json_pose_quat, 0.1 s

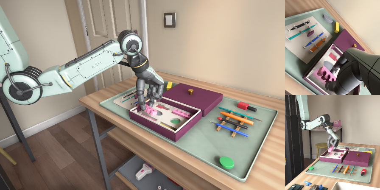R 510 -95 70, -22 -19 -96, 92 28 -27, 12, tips 19 33 149, 21 76 151, 9 53 78, -14 51 69. Camera 206 -623 422, 42 79 -45, 86 -50 -7
{"arm": {"position": [0.510, -0.095, 0.070], "rotation": [0.035, -0.584, -0.799, 0.142], "gripper": 0.012, "thumb": [0.019, 0.033, 0.149], "index": [0.021, 0.076, 0.151], "middle": [0.009, 0.053, 0.078], "ring": [-0.014, 0.051, 0.069]}}

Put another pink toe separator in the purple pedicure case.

{"arm": {"position": [0.511, -0.093, 0.062], "rotation": [0.033, -0.586, -0.797, 0.143], "gripper": 0.000, "thumb": [0.020, 0.041, 0.147], "index": [0.022, 0.069, 0.148]}}
